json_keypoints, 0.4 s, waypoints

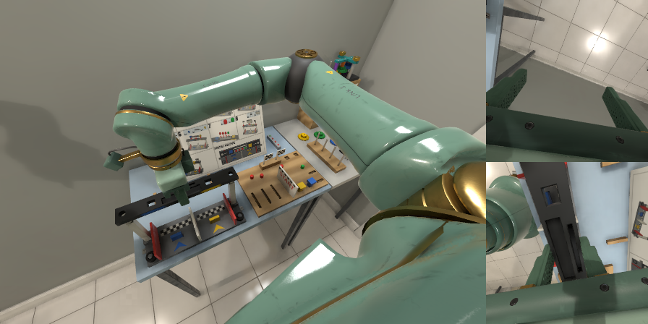R 428 -61 165, 0 0 -100, 99 -17 0, 37. L 474 338 249, 0 0 -100, 0 100 0, 110. Base. Camera 155 -46 532, 54 -39 -74, -58 -81 0
{"right": {"points": [428.0, -60.7, 285.0, 399.7, -56.0, 165.0, 455.9, -65.7, 165.0]}, "left": {"points": [474.6, 337.9, 369.3, 474.4, 402.9, 249.3, 474.4, 272.9, 249.3]}, "base": [0.0, 0.0, 0.000]}

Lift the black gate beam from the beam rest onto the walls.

{"right": {"points": [428.6, -60.5, 282.1, 405.0, -56.7, 162.2, 451.7, -64.7, 162.1]}, "left": {"points": [474.5, 337.9, 369.2, 474.4, 402.9, 249.2, 474.5, 272.9, 249.2]}}
